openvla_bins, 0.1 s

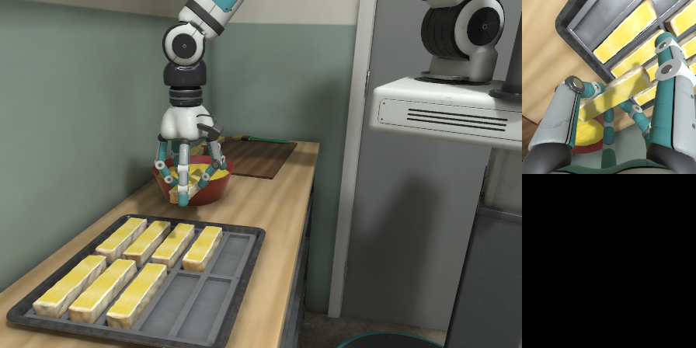R -139 12 745, -2 94 35, -97 -11 23, 34, tips 0 -24 146, 95 -31 142, 14 20 146, -15 20 146, -96 -31 142. Base. Camera 1205, 2 -94 -34

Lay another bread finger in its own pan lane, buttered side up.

129 135 110 127 127 127 30 128 128 128 128 128 128 128 128 128 128 128 128 128 128 128 128 128 128
